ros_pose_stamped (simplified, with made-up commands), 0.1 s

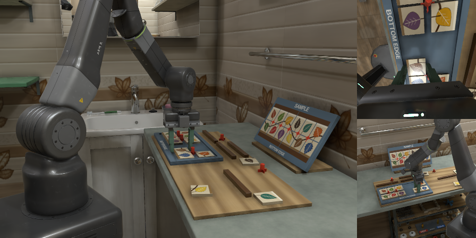R 481 36 885, -1 1 -100, 89 -45 -1, 51. Base. Camera -188 -773 1215, 62 76 -22, 77 -63 -1
pose: {position: {x: 0.4809, y: 0.0361, z: 0.8854}, orientation: {x: -0.852, y: -0.523, z: 0.002, w: 0.006}}
gripper: {position: 0.0508}
base: {forward: 0.0000, left: 0.0000, turn_left: 0.000}

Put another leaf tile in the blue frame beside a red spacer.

pose: {position: {x: 0.4808, y: 0.0360, z: 0.8855}, orientation: {x: -0.852, y: -0.523, z: 0.002, w: 0.005}}
gripper: {position: 0.0537}
base: {forward: -0.0001, left: -0.0001, turn_left: 0.000}
